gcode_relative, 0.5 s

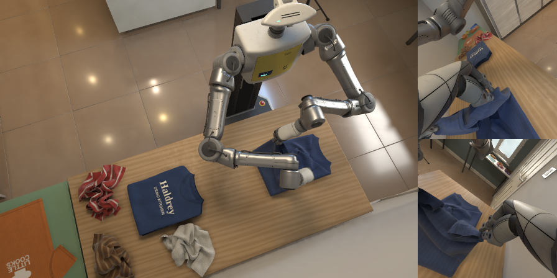R 639 -74 1044, 0 -1 -100, 1 100 -1, 0, tips 18 45 133, 27 53 135, 6 49 134, -11 51 132. L 427 -74 1041, 0 0 -100, 1 100 0, 1, tips 17 -42 135, 26 -59 136, 6 -59 135, -11 -54 132. Base. Camera 780 -574 2459, -31 11 -94, 34 94 0

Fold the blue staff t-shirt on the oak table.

T1 G91 G1 X-1.2 Y44.1 Z-2.9 A-4.7 B-0.1 C0.0 S0.5
T2 G91 G1 X-0.2 Y44.1 Z-2.4 A-4.7 B0.1 C0.0 S0.0
